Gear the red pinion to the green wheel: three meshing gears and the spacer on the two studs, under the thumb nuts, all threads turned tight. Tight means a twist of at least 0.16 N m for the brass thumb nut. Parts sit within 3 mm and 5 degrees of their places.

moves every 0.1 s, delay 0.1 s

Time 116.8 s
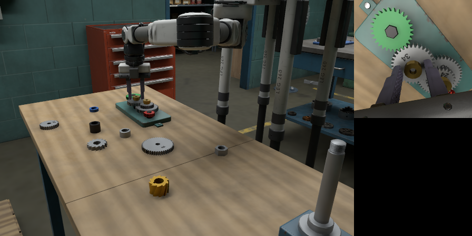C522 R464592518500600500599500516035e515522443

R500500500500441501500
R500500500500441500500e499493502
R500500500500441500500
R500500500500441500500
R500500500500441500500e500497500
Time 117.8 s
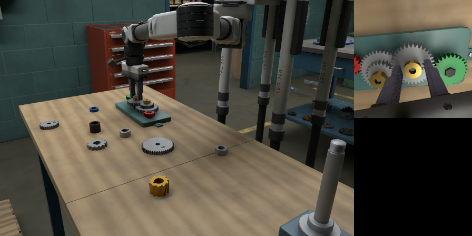C522 R464592518500600500427500568035e515517444

R500500500500485500500
hold
hold
hold
hold
R500500500500525500500
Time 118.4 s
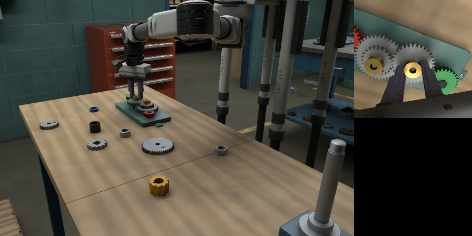C522 R464592518500600500408500540026e515516444

R500500500500549500500e500503500
R500500500500557499500
R500500500500558499500e499504500
R500500500500559499500
R500500501500559500500e499504500
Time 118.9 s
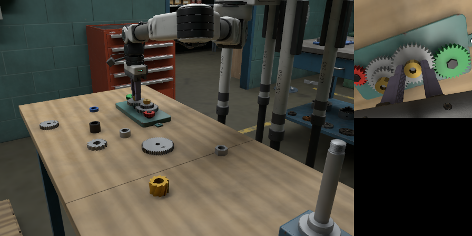C522 R464592518500600500464500593026e515518444

R500500501500559500500
R500500501500559499500e499505499
R500500501500558499500
R500500501500558499500e499502500
R500500501501559499500
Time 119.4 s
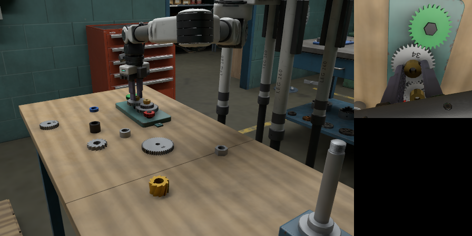C522 R464592518500600499567500574026e515521444

R500500501501559499500e500502500
R500500501501559499500
R500500501500559499500e499502500
R500500501500558499500
R500500501500558499500e499503500
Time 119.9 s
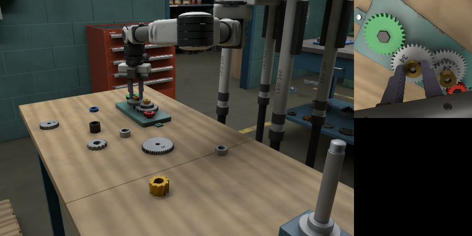C522 R464592518499600499596500473026e515522443

R501500501500559499500
R501500501500559499500e499504500
R501500501500559498500
R501500501500559498500e498501501
R501500501500559499500
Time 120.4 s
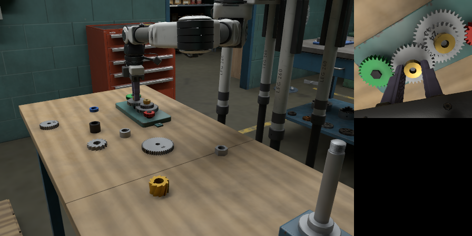C522 R464592518499600500520500402026e515525443

R500500501500555500500e500500500
R500500501500535500500
R500500501500514500500
hold
hold
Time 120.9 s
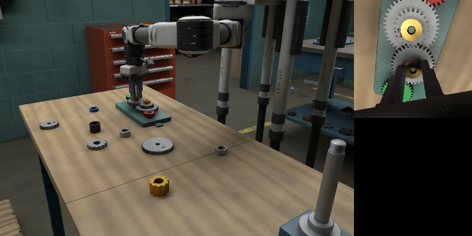C522 R464592518500600499448499414026e515525443

R500500501500501500514
hold
hold
hold
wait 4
R500499500
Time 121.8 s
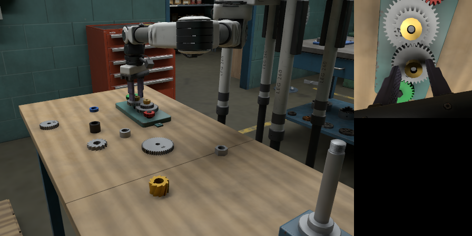C522 R464592518500600499447499415040e514525443

R500494500
R500486500500499500540
R500477500500499500540
R499469500500500500540
R497464500500500500540e501482502
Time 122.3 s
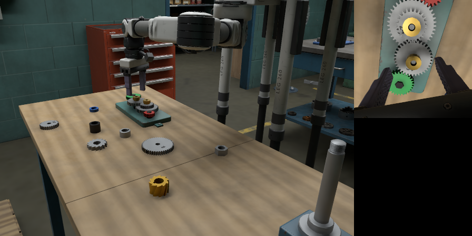C522 R464584518499600500448499415075e515522443

R495462501500500499527e499478504
R493465502
R492471503
R492477503
R493482502
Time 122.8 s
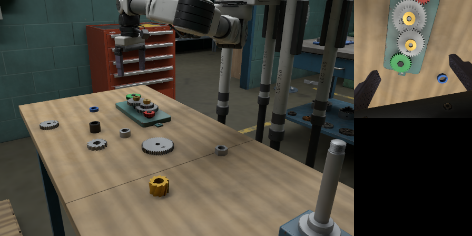C522 R461566520500600500447500415110e514513446

R495487501
R497491501
hold
hold
hold
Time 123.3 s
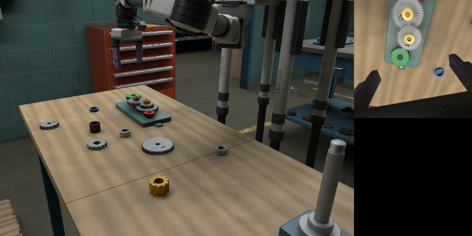C522 R459560520500600500447500415110e512511447

R500500500
Re501497500
hold
hold
hold
hold
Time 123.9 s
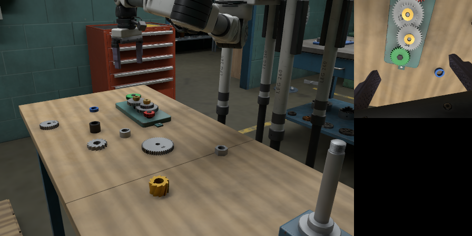C522 R459560520500600500447500415110e512510447

hold
hold
hold
hold
hold
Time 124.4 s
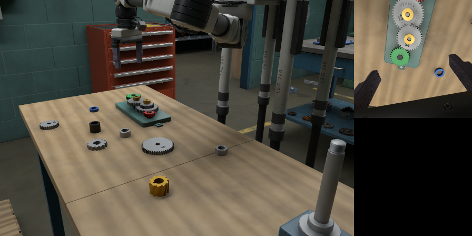C522 R459560520500600500447500415110e512510447

done
